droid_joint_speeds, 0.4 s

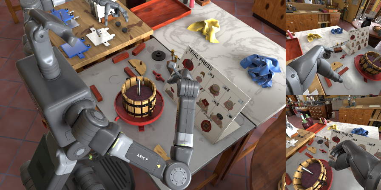R joints 48 52 -31 116 82 -66 49, 447 -135 302, -15 65 -74, 98 22 0, 20, tips 15 29 125, 21 64 126, 4 64 125, -12 65 121, -27 67 109. L joints 98 76 -96 81 139 -63 -10, 471 367 300, -20 -64 -74, -95 30 0, 96, tips 15 10 123, 24 -104 125, 6 -106 125, -10 -40 68, -21 -39 61. Torso joints 340. Base. Camera -122 -719 1185, 36 51 -78, 81 -58 0

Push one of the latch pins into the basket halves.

[-0.35, 0.47, 0.32, 0.26, 0.37, 0.14, -0.14, 0.79, 0.000, 0.000, 0.000, 0.000, 0.000, 0.000, 0.000, 0.000, 0.000, 0.000, 0.000, 0.000, 0.000, 0.000, 0.000, -0.13, -0.31, 0.01, -0.10, -0.03, 0.36, 0.21, 0.35, -0.002, -0.044, 0.001, 0.000, 0.040, 0.000, 0.000, 0.044, -0.001, 0.000, 0.000, 0.000, 0.000, 0.000, 0.000, 0.000, 0.000, 0.000, 0.000]
